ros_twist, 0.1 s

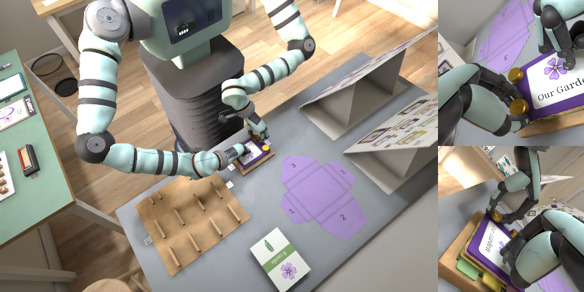R 386 -54 32, 4 42 -91, 8 90 42, 0, tips 18 37 68, 14 43 105, 5 37 63. L 357 27 37, 0 0 -100, -93 -38 0, 18, tips 13 -23 104, 20 -53 106, 6 -53 104. Base. Camera 714 -304 819, -45 22 -86, 57 82 -9

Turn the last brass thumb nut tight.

right_twist: {linear: {x: 0.000, y: 0.000, z: 0.000}, angular: {x: 0.00, y: 0.00, z: 0.00}}
right_gripper: {position: 0.000}
right_thumb: {thumb_x: 0.000, thumb_y: 0.000, thumb_z: 0.000}
right_index: {index_x: 0.000, index_y: 0.000, index_z: 0.000}
right_middle: {middle_x: 0.000, middle_y: 0.000, middle_z: 0.000}
left_twist: {linear: {x: 0.003, y: -0.005, z: -0.001}, angular: {x: 0.01, y: 0.01, z: -1.40}}
left_gripper: {position: 0.003}
left_thumb: {thumb_x: 0.000, thumb_y: 0.000, thumb_z: 0.000}
left_index: {index_x: 0.000, index_y: 0.000, index_z: 0.000}
left_middle: {middle_x: 0.000, middle_y: 0.000, middle_z: 0.000}
cmd_vel: {linear: {x: 0.000, y: 0.000}, angular: {z: 0.00}}
